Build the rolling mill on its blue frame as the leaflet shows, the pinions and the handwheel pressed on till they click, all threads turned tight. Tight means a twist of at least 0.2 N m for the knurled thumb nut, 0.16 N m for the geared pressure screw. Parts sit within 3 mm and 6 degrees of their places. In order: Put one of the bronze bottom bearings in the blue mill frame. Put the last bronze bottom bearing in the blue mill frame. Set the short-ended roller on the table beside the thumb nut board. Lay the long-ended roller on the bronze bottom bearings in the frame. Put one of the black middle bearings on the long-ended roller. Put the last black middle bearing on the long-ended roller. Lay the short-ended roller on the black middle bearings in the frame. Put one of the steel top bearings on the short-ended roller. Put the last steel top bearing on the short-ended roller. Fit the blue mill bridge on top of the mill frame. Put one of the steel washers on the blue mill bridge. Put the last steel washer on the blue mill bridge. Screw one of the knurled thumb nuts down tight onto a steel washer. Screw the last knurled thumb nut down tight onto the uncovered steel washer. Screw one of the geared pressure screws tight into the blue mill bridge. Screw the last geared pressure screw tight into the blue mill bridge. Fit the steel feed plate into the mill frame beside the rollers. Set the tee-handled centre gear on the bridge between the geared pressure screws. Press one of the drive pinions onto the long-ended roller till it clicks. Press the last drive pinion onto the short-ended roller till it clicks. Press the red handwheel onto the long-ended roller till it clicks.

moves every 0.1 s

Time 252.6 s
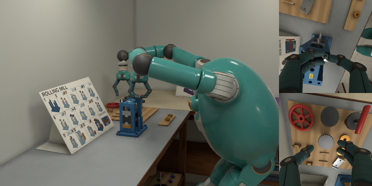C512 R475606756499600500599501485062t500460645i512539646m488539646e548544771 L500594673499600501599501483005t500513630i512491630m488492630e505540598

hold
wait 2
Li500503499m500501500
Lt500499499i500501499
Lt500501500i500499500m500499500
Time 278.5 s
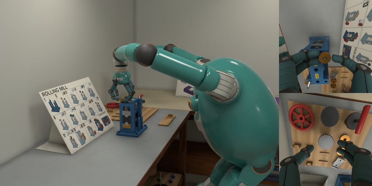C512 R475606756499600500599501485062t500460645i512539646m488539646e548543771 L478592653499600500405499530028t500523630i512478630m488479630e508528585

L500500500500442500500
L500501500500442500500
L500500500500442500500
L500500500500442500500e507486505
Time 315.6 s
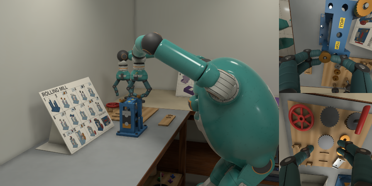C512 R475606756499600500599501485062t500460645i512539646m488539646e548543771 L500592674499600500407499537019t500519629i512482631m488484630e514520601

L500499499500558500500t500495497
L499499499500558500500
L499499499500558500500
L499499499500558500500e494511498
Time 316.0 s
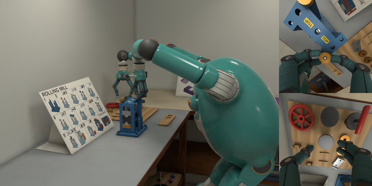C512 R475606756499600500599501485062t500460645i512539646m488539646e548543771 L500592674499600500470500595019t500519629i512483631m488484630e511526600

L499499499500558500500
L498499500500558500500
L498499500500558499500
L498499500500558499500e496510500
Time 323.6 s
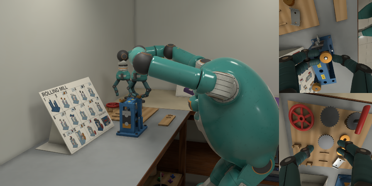C512 R475606756499600500599501485062t500460645i512539646m488539646e548543771 L500592673499600500587501452027t500524630i512478631m488480630e506539599

L500500500500442500500t500500499m500499500e503490501
L500500500500441500500m500499500
L500500500500441501500t500499500
L500501499500442500500m500499500e504488501
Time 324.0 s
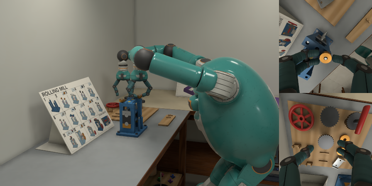C512 R475606756499600500599501485062t500460645i512539646m488539646e548543771 L500592673499600500593501537028t500524629i512478631m488479630e507535599

L500500500500442500500
L500499500500441500500
L500500500500442501500
L499500500500442501500
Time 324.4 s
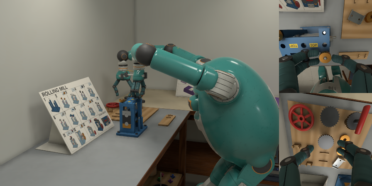C512 R475606756499600500599501485062t500460645i512539646m488539646e548543771 L500592673499600500540500592028t500523629i512478631m488478630e509530599

L500500500500442500500e506487501
L500500500500441500500
L500500500500441500500
L500500500500442500500
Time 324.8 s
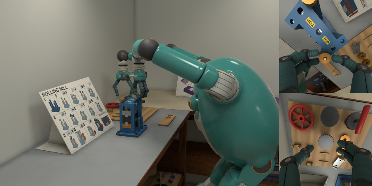C512 R475606756499600500599501485062t500460645i512539646m488539646e548543771 L500592674499600500445500583028t500523629i512478631m488478630e511524600

L500500499500442501500e508486503
L500499500500441501500
L500500500500442500500
L500500500500442500500e511484506
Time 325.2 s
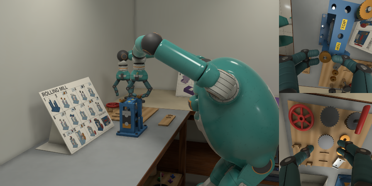C512 R475606756499600500599501485062t500460645i512539646m488539646e548543771 L500592673499600500401499510028t500523629i512478631m488478630e515519602

L500500500500441500500
L500499500500442500500
L500500500500442500500
L500500500500442500500
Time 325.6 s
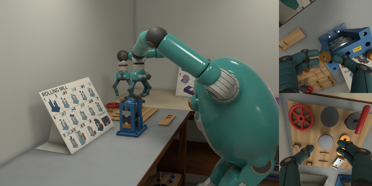C512 R475606756499600500599501485062t500460645i512539646m488539646e548543771 L500592673499600500429499429028t500523629i512478631m488478630e520512605

L500500500500442501500t500495500i500505500m500505500
L500500500500442501500
L500500500500455500500i500505500
L501500500500478500500t500500499i500500499m500500499
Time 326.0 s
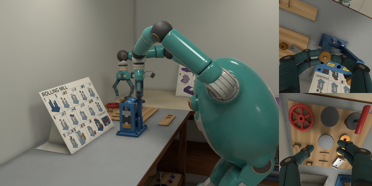C512 R475606756499600500599501485062t500460645i512539646m488539646e548543771 L500592673499600500502500400021t500520630i512482631m488482630e525507609

L500500501t500494496i500505497m500504497
Lt500488493i500509495m500509495
Lt500486492i500511495m500510495
L500500501500513500500t500486493m500511496
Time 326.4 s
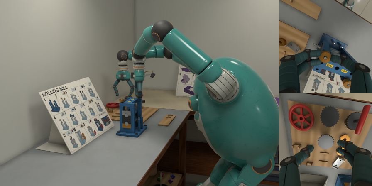C512 R475606756499600500599501485062t500460645i512539646m488539646e548543771 L500592673499600500507500400019t500519628i512483629m488483629e526506609

L500500501500535499500
L500500501500550499500t500487494i500509496m500510496e489511492
L500501500500555500500t500488494i500508496m500509496
L501501500500556500500t500490495i500507497m500508497
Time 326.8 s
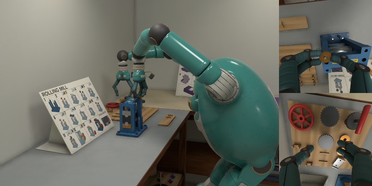C512 R475606756499600500599501485062t500460645i512539646m488539646e548544771 L499592673499600500455500411018t500519629i512483630m488483629e521510606

L501501500499556500500m500507497
L500501500499555500500t500491496i500506498
L500501499500556499500t500492496
L500501499500555499500i500505498m500506498
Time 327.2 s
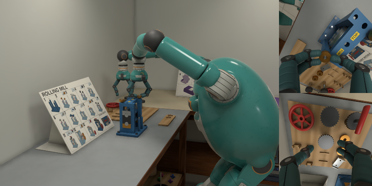C512 R475606756499600500599501485062t500460645i512539646m488539646e548543771 L500592674499600500401499485019t500519629i512483630m488483630e516517602

L500501499499555500500e493510497
L500501499500555501500t500493497
L500501499500555500500
L499501499500555500500
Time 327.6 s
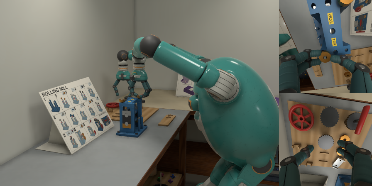C512 R475606756499600500599501485062t500460645i512539646m488539646e548543771 L500592674499600500423500563019t500519629i512483630m488483630e512523601

L499501499500555500500
L499500499500555500500
L498500499500555500500e496508498
L498501499500555500500i500505498
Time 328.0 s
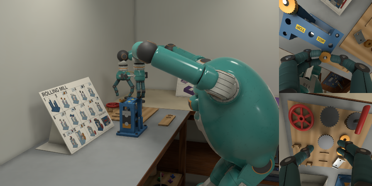C512 R475606756499600500599501485062t500460645i512539646m488539646e548543771 L500592674500600500495500600019t500519629i512483630m488483630e510528600

L498500500500555500500
L498500500500554500500
L498500500501555500500
L498500500501555500500
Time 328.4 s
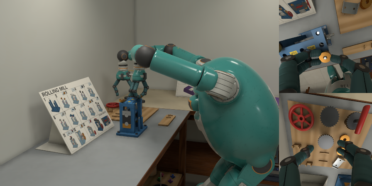C512 R475606756499600500599501485062t500460645i512539646m488539646e548543771 L500592673499600499571501571019t500519629i512483630m488483630e508533599

L498500501500555500500e497509500
L498500501500555500500t500497499i500502499m500503499
L498500501500555500500t500499500i500500501m500500501
L498500501500543499500t500501500i500498500m500498500
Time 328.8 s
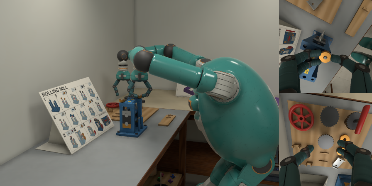C512 R475606756499600500599501485062t500460645i512539646m488539646e548543771 L500592673499600500600501495020t500520630i512483631m488484630e506537599

L499500501500521499500t500502500i500497500m500496500
L499501501500494500500t500503499i500496499e500497500
L499501500500469500500m500497500
L500500500500455500500i500498500
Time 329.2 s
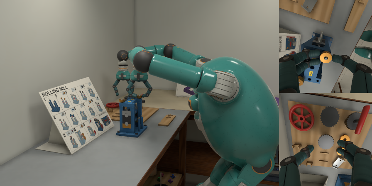C512 R475606756499600500599501485062t500460645i512539646m488539646e548543771 L500592673499600500600501498027t500523629i512479630m488480630e506537599

L500500500500451500500
L500499501500451501500e504489501
L500500500500451501500
L500500500500451500500t500494500i500505500m500505500
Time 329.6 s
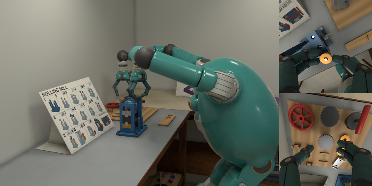C512 R475606756500600500599500485062t500460645i512539646m488539646e548544771 L500593673499600499575501566028t500524629i512478630m488479630e508533599

L500499500501451500500
L500500500500462500500i500505500e504490500
L500500500500481500500t500496498i500502498m500502498
Lt500491495i500506496m500507496
